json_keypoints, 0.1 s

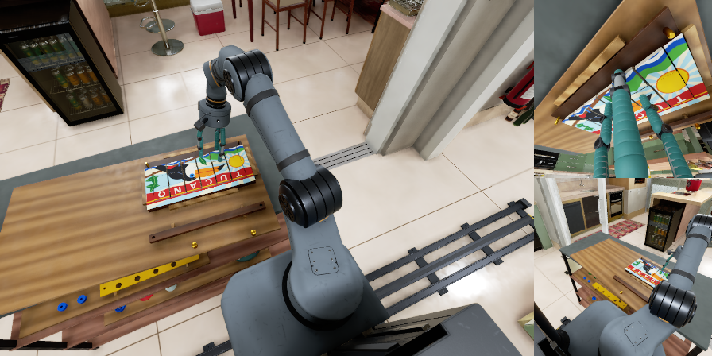R 641 89 55, -12 27 -96, -12 -96 -25, 66. Base. Camera 5 140 767, 52 -22 -82, -39 -92 0
{"arm": {"points": [655.6, 56.7, 169.3, 645.9, 130.3, 65.6, 635.8, 47.6, 43.6]}, "base": [0.0, 0.0, 0.000]}

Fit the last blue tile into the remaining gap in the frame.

{"arm": {"points": [650.0, 56.8, 169.9, 640.1, 130.3, 66.2, 630.0, 47.6, 44.3]}}
